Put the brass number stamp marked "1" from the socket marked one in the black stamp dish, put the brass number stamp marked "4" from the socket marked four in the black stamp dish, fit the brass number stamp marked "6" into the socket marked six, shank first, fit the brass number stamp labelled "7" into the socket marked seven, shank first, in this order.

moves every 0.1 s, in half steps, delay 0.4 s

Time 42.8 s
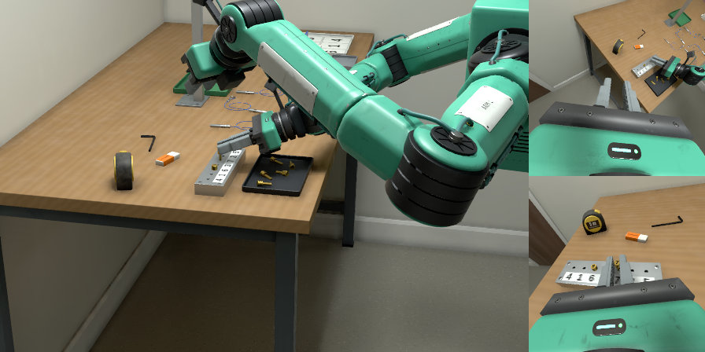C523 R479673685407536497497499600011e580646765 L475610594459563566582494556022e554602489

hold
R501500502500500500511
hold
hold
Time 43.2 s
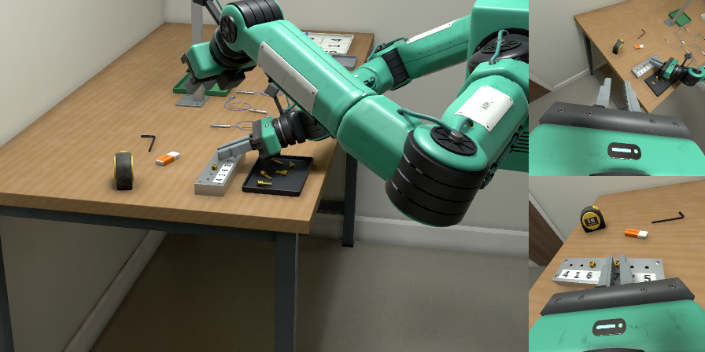C523 R479676685406535498497500600011e580648764 L475610594459563566582494556022e554602489

R503498501
hold
hold
hold
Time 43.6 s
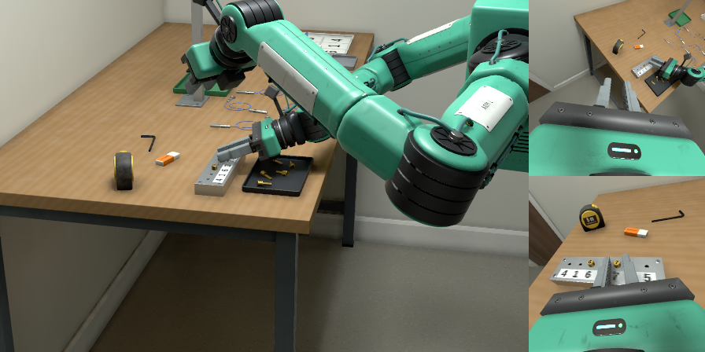C523 R479676685407536498498500600022e580649764 L475610594459563566582494556022e554602489

R503476501
R507454500500500500506
R527438502
R548432502500500500509
R562434502
R568442504500500500504
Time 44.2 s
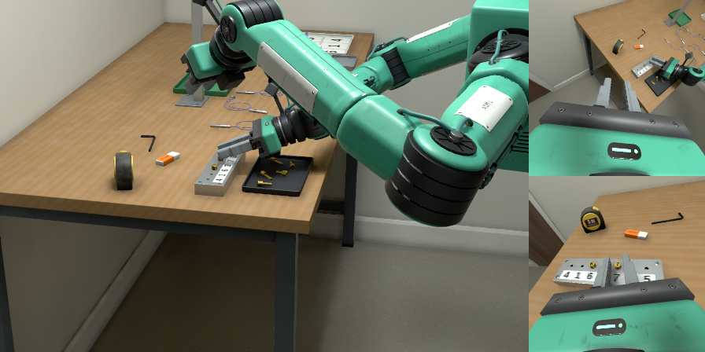C523 R479673685407535498497500600022e580648764 L475610594459563566582494556022e554602489

R556454504
R539468502 L503498501
R521484499
R507494500
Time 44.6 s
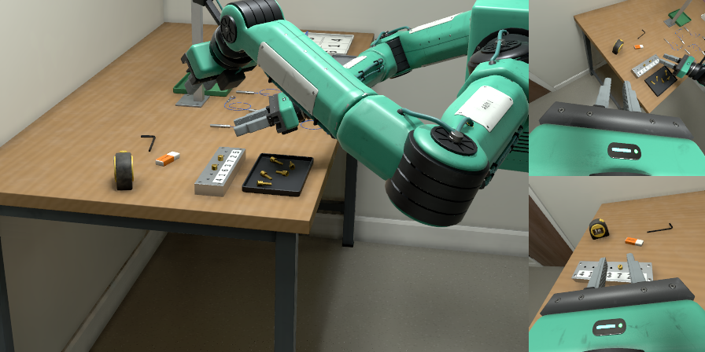C523 R491658685407536498497500600040e583641770 L475610594459563566582494556022e554602489

hold
hold
hold
hold
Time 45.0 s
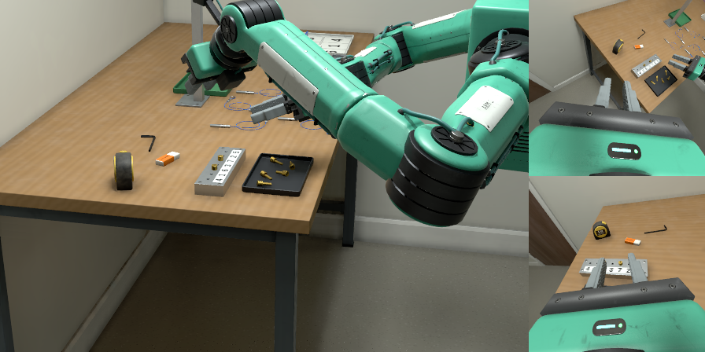C523 R496654685407536498497500600040e584640772 L475610594459563566582494556022e554602489

hold
hold
hold
hold
